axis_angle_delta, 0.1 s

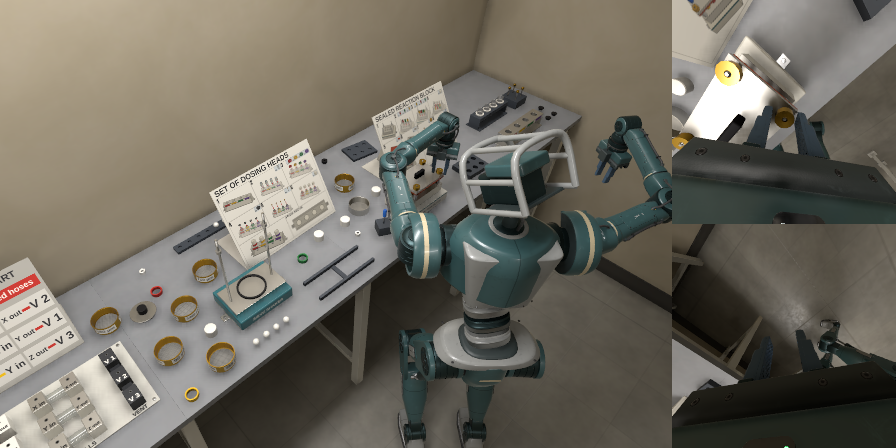R 455 -504 1022, 0 0 -100, -98 -20 0, 33. L 570 45 966, 0 -1 -100, -33 -94 1, 33. Base. Camera -837 471 2094, 71 -2 -71, -2 -100 0

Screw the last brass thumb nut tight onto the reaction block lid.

right position: 0.0 0.0 0.0; rotation: -0.16 -0.69 -0.70 0.1
left rotation: 0.00 0.02 1.00 29.5
base: 0.0 0.0 0.0
